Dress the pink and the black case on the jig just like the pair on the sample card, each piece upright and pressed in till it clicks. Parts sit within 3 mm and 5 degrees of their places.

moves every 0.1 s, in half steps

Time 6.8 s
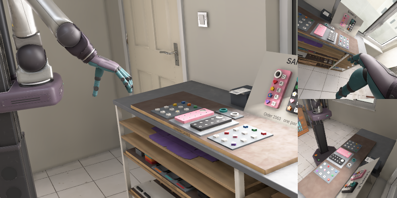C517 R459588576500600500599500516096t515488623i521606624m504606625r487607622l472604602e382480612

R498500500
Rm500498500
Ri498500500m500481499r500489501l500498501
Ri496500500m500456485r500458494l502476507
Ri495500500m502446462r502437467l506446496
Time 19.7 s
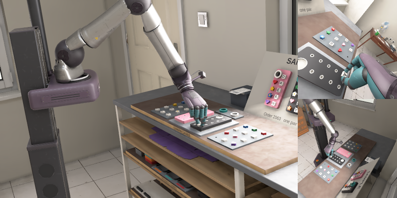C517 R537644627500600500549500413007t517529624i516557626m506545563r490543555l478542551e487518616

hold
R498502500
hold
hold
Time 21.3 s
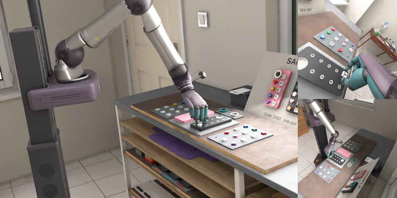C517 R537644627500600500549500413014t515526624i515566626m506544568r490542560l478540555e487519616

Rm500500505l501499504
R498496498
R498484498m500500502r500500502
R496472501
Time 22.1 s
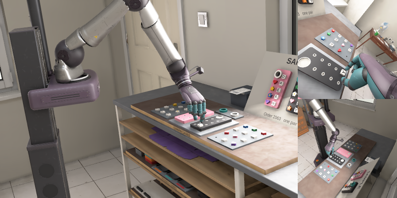C517 R536640630500600500549500413013t516527624i515566626m507544574r490540566l478539560e485515617

hold
hold
hold
R493504505e504508497
R487510509
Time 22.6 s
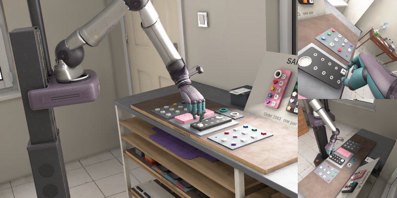C517 R535640630500600500549500413013t516527624i515566626m507544574r490540566l478539560e485515617

R487514509
R493514505
R496514501
R498516500
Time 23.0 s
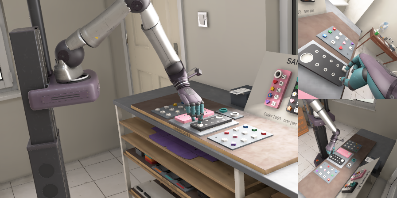C517 R534642632500600500549500413013t516527624i515566626m507544574r490540566l478539560e486517618

R498518498
R498524500
R496524501
Ri499503500
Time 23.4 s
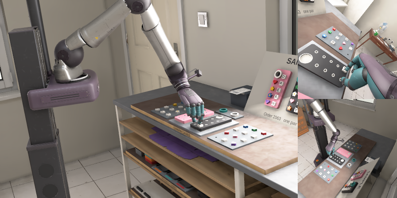C517 R534643631501600499548498413012t516527624i515564625m507544574r490540566l478539560e487518618

Ri500504501
hold
Ri499505502
R494516503
R494504503
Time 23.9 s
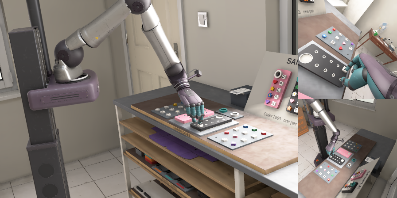C517 R534643631502600499548498413012t516527624i515564624m507544574r490540566l478539560e487518618

R498490500i499506502
R512478488i499505502
R533470471
R558472454i500498500
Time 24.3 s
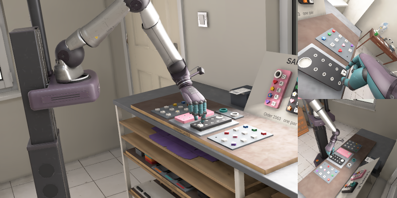C517 R538640629500600500549500413015t516527624i514570626m507544574r490540566l478539560e486516617

R581482442i501497499
R593492431i501497499
R598498428
R598500428
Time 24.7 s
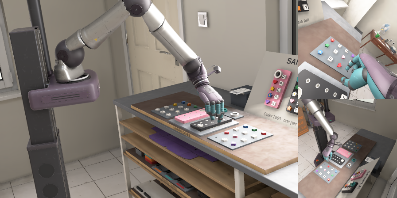C517 R554639618500600500549500413013t516527624i515567625m507544574r490540566l478539560e486520612

R598498428
R598498428
R598500428
R595508431
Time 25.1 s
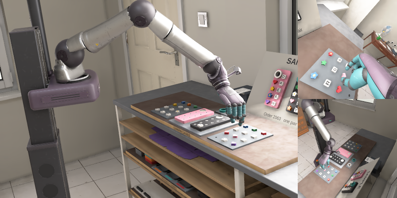C517 R570639607499600500549501413013t516527624i515567625m507544574r490540566l478539560e490529608

R588520436
R564536453
R539548472
R516538489
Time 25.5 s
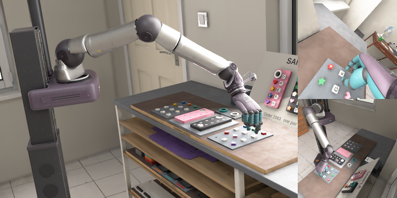C517 R583645597499600500549501413013t516527624i515567625m507544574r490540566l478539560e494542607

hold
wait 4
R498498502
hold
hold
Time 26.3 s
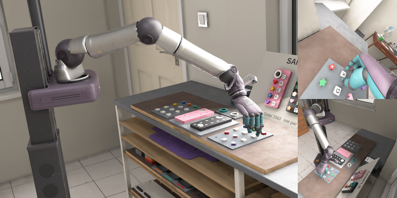C517 R583647597500600500549500413013t516527624i515567625m507544574r490540566l478539560e495545608

R498508500
R500516500
R500518500
R498512500
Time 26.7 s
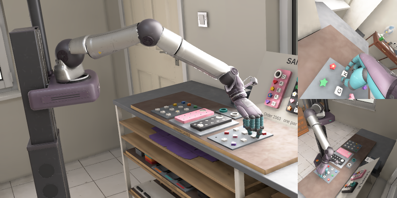C517 R584649597500600500549500413013t516527624i515567625m507544574r490540566l478539560e495547608

hold
R498502500
hold
Rt500504500i500495500
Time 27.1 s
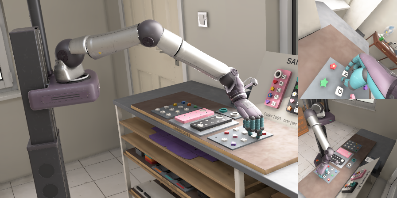C517 R584649597500600500549500413013t516527624i515566625m507544574r490540566l478539560e495547608

hold
Ri500495500
Rt499503500i500494500
Rt500503500i501494500
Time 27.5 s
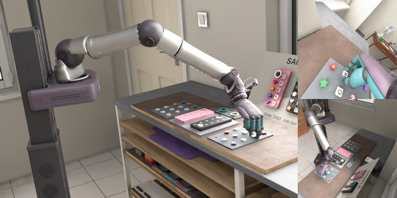C517 R584649597500600500549500413007t515531624i515562626m507544574r490540566l478539560e495547608

Rt500499500i501493499
Rt500502499i501494498
Rt500507498i501491497m500500498r500500498l501500498
Rt501511497m500500497r500500497
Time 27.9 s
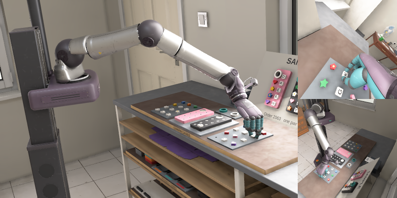C517 R584649597500600500549500413006t515530624i516559626m507544573r490540565l479539559e495547608

Ri501492498m500500497r500500497l501500497
Rm500500497r500500497
Rt501509498m500500497r500500497l501500497
Rm500500497r500500497
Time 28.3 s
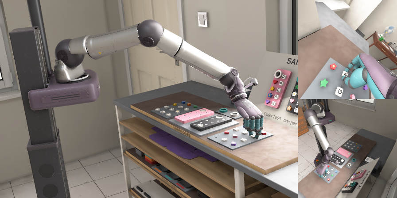C517 R584649597500600500549500413005t515531624i516560626m507544570r490540562l479539556e495547608

hold
R496500501m500500497r500501497l500500498
R496494501
R494482503m500500497r500501497l500500498
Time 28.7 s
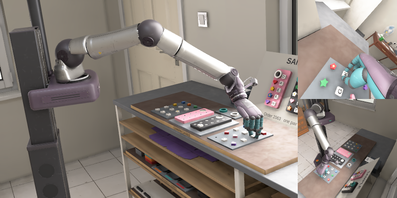C517 R584649597500600500549500413005t515532624i515560626m507544566r490541558l479539553e495547608

R489460506
R481442516i502491497m500500497r499501499l500501499
R456442535
R432456558
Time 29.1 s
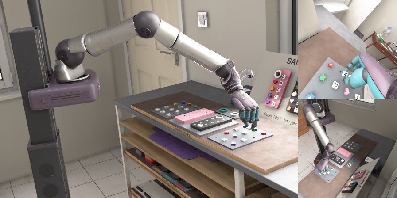C517 R579641601500600500549500413005t515531624i516560626m507544563r490542557l479540552e493539607

R410474574t501508498i501491497m500501499r500501499l500501499
R401488580
R400496582
R399500580
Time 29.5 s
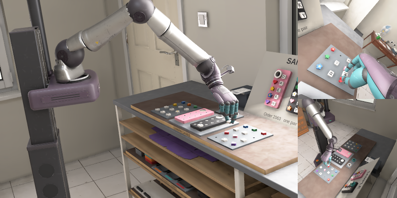C517 R563638615501600500549500413006t515531624i516559626m507545562r490542556l478541551e489526611

R399500580
R403502578
R417508567
R437516553
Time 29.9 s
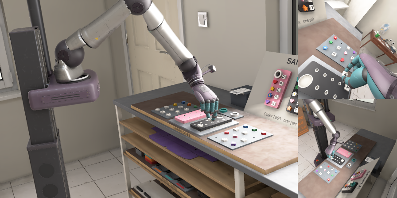C517 R548639626501600500549500413006t515531624i516559626m507545562r490542556l478541551e487519616

R461522532
R483522518e511518504
R495516505
R498508502
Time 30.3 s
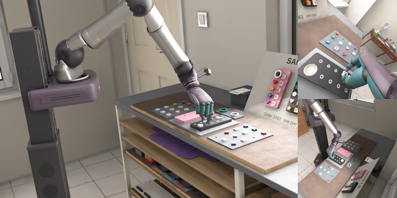C517 R544643631500600500549500413006t515531624i516559626m507545562r490542556l478541551e488520618

hold
hold
R498500500
R500504500
R500506500
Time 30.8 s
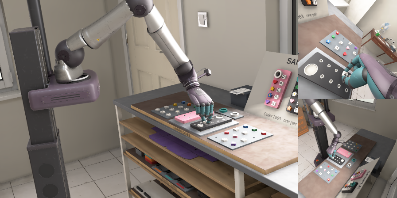C517 R544643631500600500549500413006t515531624i516559626m507545562r490542556l478541551e489521618

R500508500
hold
hold
hold
Rt502509498i501492498r500501500l500501500
